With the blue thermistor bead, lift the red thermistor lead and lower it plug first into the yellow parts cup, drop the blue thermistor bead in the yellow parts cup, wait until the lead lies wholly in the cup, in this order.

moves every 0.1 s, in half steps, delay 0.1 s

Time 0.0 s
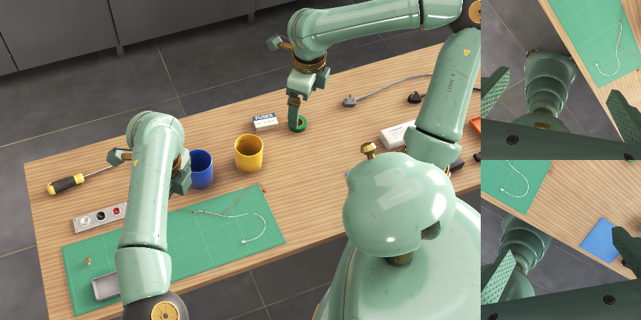C554 R534727448500600501542499591110e605659444 L466724381500600501541499591110e471681311

hold
R502500501
R504500506499500502500
R507498514498502506500
R510500522496504509500 L503498499
R515504530495504511500e537540525 L503498499
R518510536495504513500e545554532
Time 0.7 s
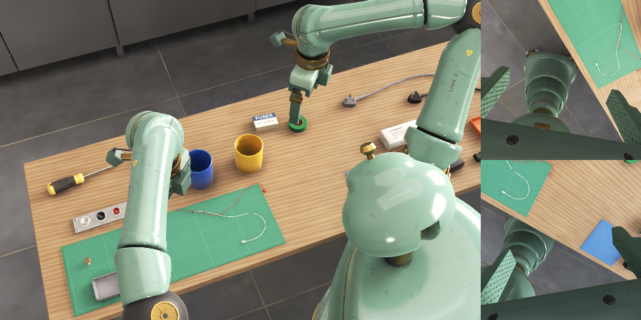C554 R535727451497600499543502590110e609662445 L466724381500600501541499591110e471681311

R518516540493502517500e549566534
R513524540490500518500e545578538
R506534537490498518500e536592543
R496544531489494517500e526604546
R483552521489490517500e508614547
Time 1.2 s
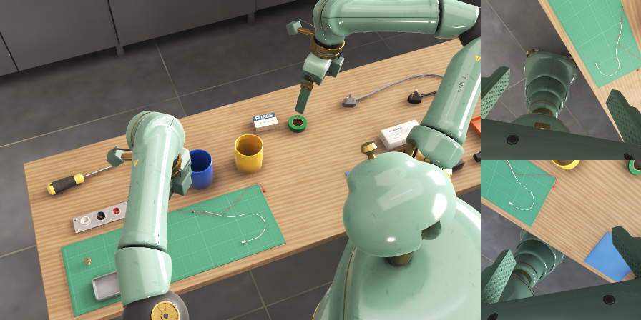C554 R539732461482598491543516589110e621681455 L466724381500600501541499591110e471681311

R464558509490484518500e491620548
R446560494492478518500e467620547
R427556478496472516500e440612544
R412550463499468513500e416600540
R399546451502466510500e395584534
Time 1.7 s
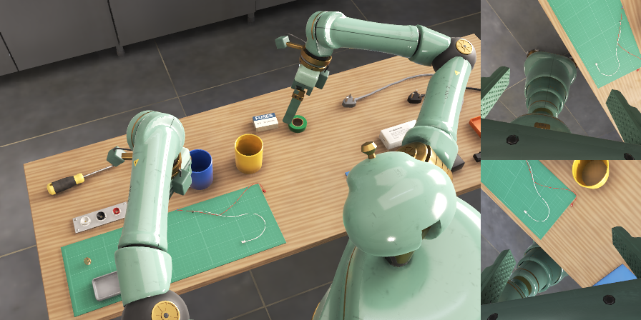C554 R525749461469592477521530593110e610717470 L466724381500600501541499591110e471681311

R392540441506466507500e381564524
R392542433508466501500e370550515
R397550430510472496500e371534502
R407560432511478489500e376524491
R421568436513482484500e380514482
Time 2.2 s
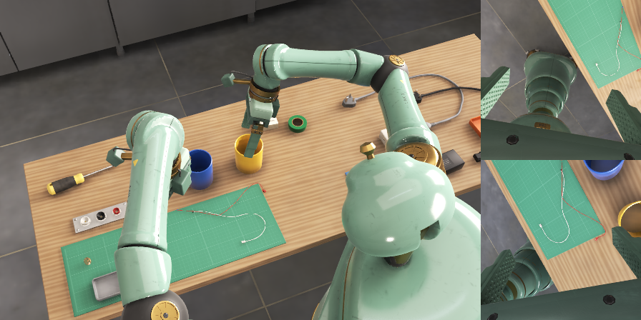C554 R500760447475593473494526596110e583728473 L466724381500600500541500591110e471681311

R434570441516486483500e389508475
R444568448519490482500e400502471
R455560457521492485500e414498468
R465552466523494488500e427496467
R472540473519494491500e441494471
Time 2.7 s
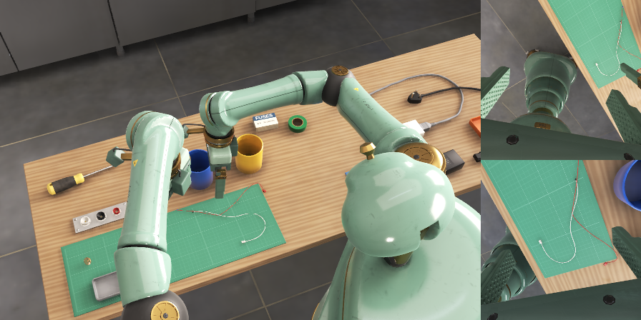C554 R483778432493599486484513598110e554730466 L466724381500600500541500591110e471681311

R479530483517496492500e456492477
R486522487513496495500
R492512492510498498500
hold
R500500500
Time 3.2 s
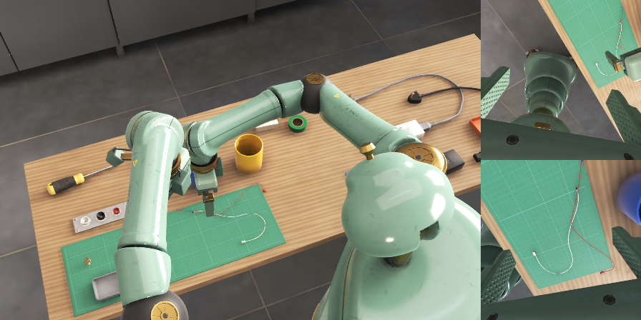C554 R477786427500600500480500598110e542729459 L466724381500600500541499591110e471682311

hold
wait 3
R503498499
hold
R503498499
hold
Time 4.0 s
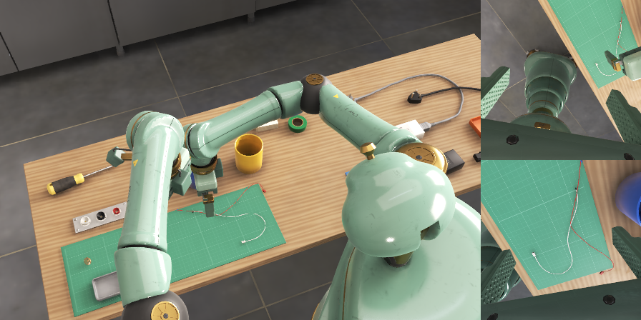C554 R478786427500600500480500598110e542729459 L466724381500600501541499591110e471682311

hold
R498500499500498500460
R486508503500498500460
R466516508500500500460
R442530514500500500460
R424542520500500500460
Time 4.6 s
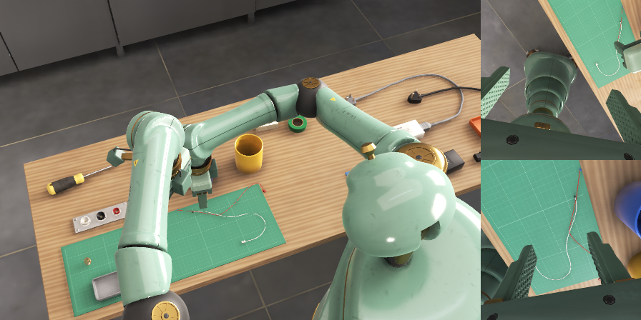C554 R473788428500600500480500598044e540730457 L466724381500600500541499591110e471682311

R423558522
R436568523501500503500
R454576522
R466580523
R477568518
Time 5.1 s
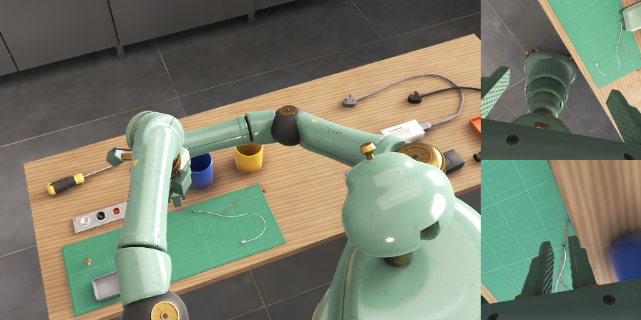C554 R457806434501600499479501598018e528738444 L466724381500600500541499591110e471682311

R485546511
R491522505
hold
hold
hold
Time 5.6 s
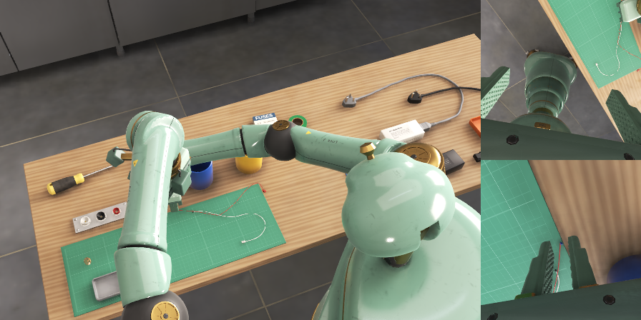C554 R454814436501600500479500598018e524743437 L466724381500600500541499591110e471682311

hold
hold
R502512501
R504524500502502501500
R505528498504502502500
R505526498
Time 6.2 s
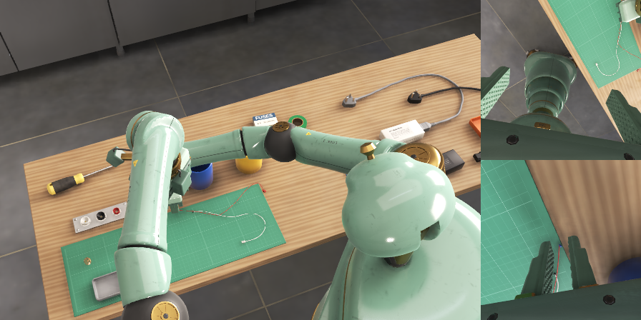C554 R454817436500600501480499598018e525745436 L466724381500600501541499591110e471682311

R503522499502500501500
R501514498
hold
R502516501500500500482
hold
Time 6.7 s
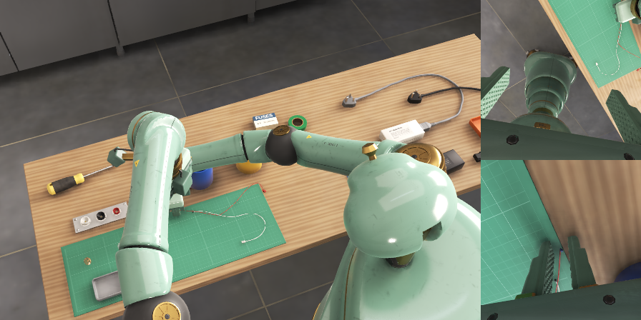C554 R455820436500600502480498598018e525746435 L466724381500600501541499591110e471682311

hold
hold
R501516509
hold
hold
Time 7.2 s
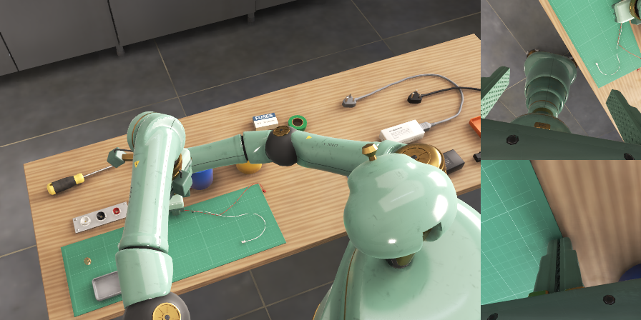C554 R455820435500600501480499598002e525746435 L466724381500600501541499591110e471682311

R501508509
R500502504
R505486493
R513470479
R529462462498500499500e523482538
R547464450
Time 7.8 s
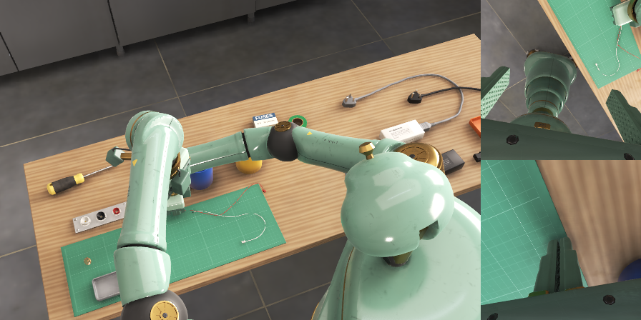C554 R456817433499600502480497598002e527745439 L465724382500600500541499591110e471682311

R570476447
R585488449
R595494451
R599496451
R599498451
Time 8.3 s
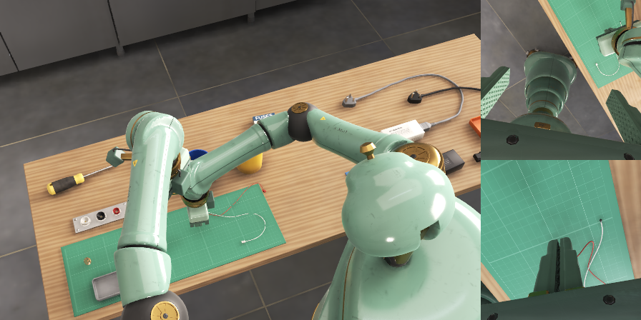C554 R474811420498600502480498598002e538743452 L466724381500600501541499591110e471681311

R599498451
R594494453
R587488454501500498500
R568472457
R547454461503500499500
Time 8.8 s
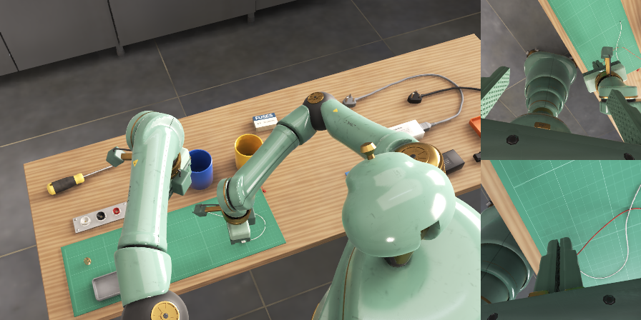C554 R500809406498600502480498598002e548742459 L466724381500600501541499591110e471682311

R523432466503500499500
R504414471504500502500
R492402473504500502500
R487398475504500502500
R485396474503500503500
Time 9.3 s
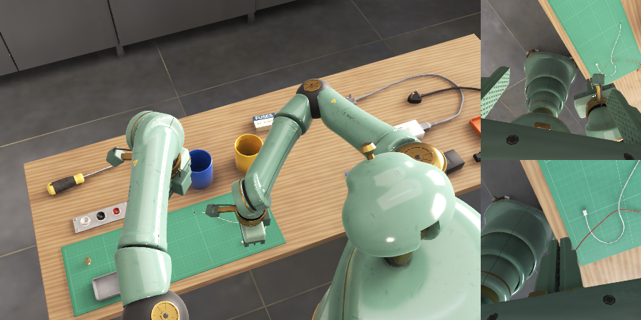C554 R503788398496600504481495598002e540726458 L466724381500600500541499591110e471681311

R484398476505500504500e469424480
R485406489505500504500
R487416505507500505500
R490432533508500506500
R493444558509500508500
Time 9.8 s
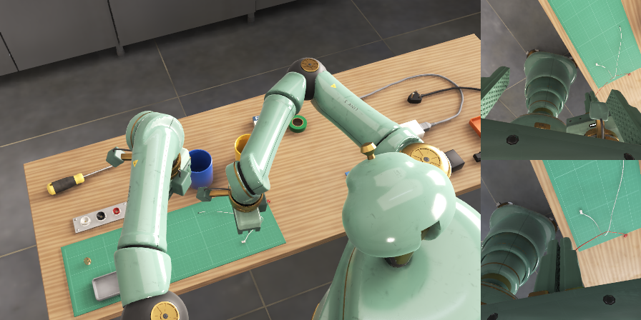C554 R498764396492599508481490598002e537708456 L466724381500600500541499591110e471681311

R494460580511500511500
R495472594512500512500e562500539
R494480597514500513500e561512536
R490482589514500513500
R491478572512500512500
